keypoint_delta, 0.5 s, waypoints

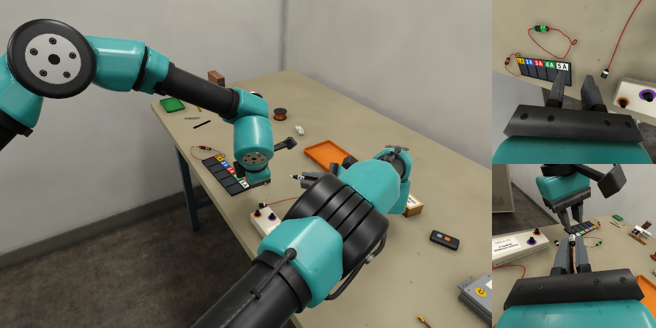R 130 505 614, -95 1 32, 27 -50 82, 9. L 2 520 654, 0 88 48, 29 46 -84, 29. Camera 600, -2 59 81, 100 4 0

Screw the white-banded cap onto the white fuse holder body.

R500500500503496508498505493 L533521532499508382501552394
